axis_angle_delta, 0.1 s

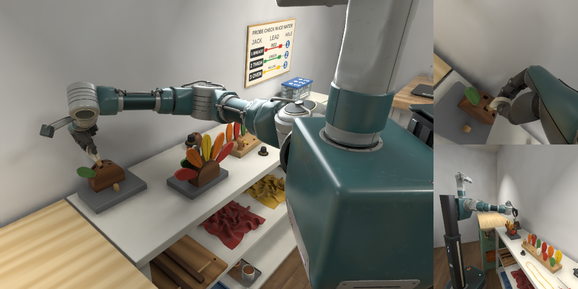R 597 -429 172, -18 -22 -96, 74 -67 2, 4, tips 15 36 124, 23 55 125, 6 55 126, -10 43 56, -22 42 51. Base. Camera 244 363 619, -2 -88 -48, -100 2 0

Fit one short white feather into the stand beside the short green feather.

position: 0.1 -0.2 -0.6; rotation: -0.22 0.68 0.70 1.1; gripper: 0.0; thumb: 0.2 1.1 -0.3; index: -0.1 -0.7 -0.2; middle: 0.0 -0.5 -0.3; ring: 0.0 0.0 0.0; little: 0.0 0.0 0.0
base: 0.0 0.0 0.0
